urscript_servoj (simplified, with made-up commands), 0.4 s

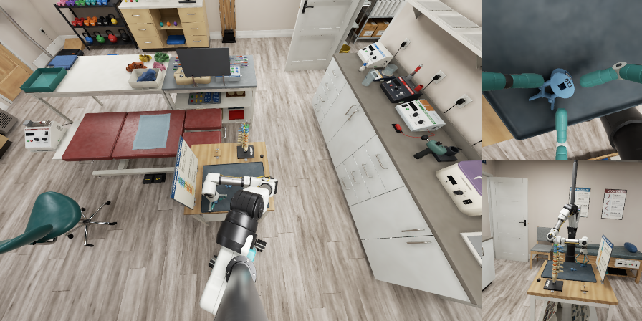R joints -19 36 -1 118 -147 94 42, 279 -287 813, -1 0 -100, -90 44 0, 47, tips 0 -30 168, 26 15 167, -26 15 168. Torso joints 524. Base. Head -69 61. Camera -5 -70 2030, 17 -44 -88, -94 -35 0
servoj([-0.3240, 0.6288, -0.0105, 2.0514, -2.5586, 1.6436, 0.7378])
rq_move(187)
set_thumb([0.000, -0.030, 0.168])
set_index([0.026, 0.015, 0.167])
set_middle([-0.026, 0.015, 0.168])
set_torso([0.524])
set_base([0.000, 0.000, 0.0000])
set_head([-1.2083, 1.0722])

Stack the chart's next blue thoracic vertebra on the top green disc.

servoj([-0.3256, 0.6119, -0.0358, 1.9965, -2.5868, 1.5858, 0.7222])
set_thumb([0.000, -0.030, 0.167])
set_middle([-0.025, 0.014, 0.168])
set_base([0.000, 0.000, 0.0001])
